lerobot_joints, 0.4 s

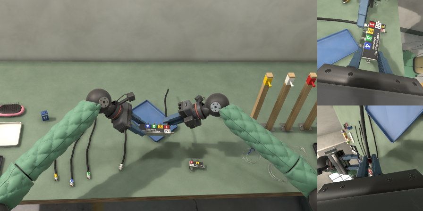R joints 75 15 -66 83 107 -59 52, 830 235 955, -11 84 -53, 4 -53 -85, 11. L joints 72 64 -60 101 120 -72 130, 777 326 963, 9 -74 -67, -99 -12 0, 40. Torso joints 508. Camera -135 227 2099, 67 3 -74, 12 -99 7
{"right_j1.pos": 75.2, "right_j2.pos": 15.3, "right_j3.pos": -66.3, "right_j4.pos": 83.3, "right_j5.pos": 106.9, "right_j6.pos": -59.0, "right_j7.pos": 51.5, "right_grip.pos": 10, "left_j1.pos": 71.7, "left_j2.pos": 64.5, "left_j3.pos": -60.3, "left_j4.pos": 101.2, "left_j5.pos": 120.4, "left_j6.pos": -71.9, "left_j7.pos": 129.8, "left_grip.pos": 36, "t1.pos": 508.1}

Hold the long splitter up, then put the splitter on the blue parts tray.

{"right_j1.pos": 75.3, "right_j2.pos": 15.0, "right_j3.pos": -66.1, "right_j4.pos": 82.4, "right_j5.pos": 107.4, "right_j6.pos": -59.7, "right_j7.pos": 50.9, "right_grip.pos": 0, "left_j1.pos": 71.7, "left_j2.pos": 64.4, "left_j3.pos": -60.2, "left_j4.pos": 101.2, "left_j5.pos": 120.5, "left_j6.pos": -72.1, "left_j7.pos": 129.2, "left_grip.pos": 0, "t1.pos": 508.1}
